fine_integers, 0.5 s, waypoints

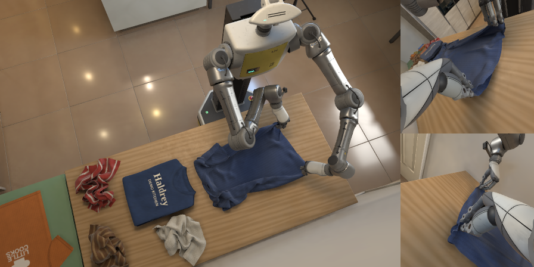R 372 80 880, 9 2 -100, 98 20 9, 0, tips 17 39 135, 27 53 135, 7 56 137, -11 52 132. L 666 109 876, 0 0 -100, 56 83 0, 0, tips 17 -41 136, 24 -56 136, 6 -58 136, -11 -51 131. Base. Camera 801 -561 2459, -31 11 -94, 33 95 0
37186,7960,87967,19500,23897,1124,0,1658,3934,13538,2668,5314,13545,710,5590,13721,-1123,5163,13156,66641,10937,87610,9151,30052,0,0,1685,-4142,13610,2398,-5631,13633,626,-5816,13631,-1126,-5122,13093,0,0,0

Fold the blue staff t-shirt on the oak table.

35589,9691,91586,16638,25837,1680,0,1955,6607,12523,2157,3978,12969,592,4573,13248,-1122,5133,13144,68406,11299,91493,6543,30666,4,0,2056,-6957,12500,2139,-4077,13023,577,-4904,13187,-1127,-5117,13093,4,7,-2
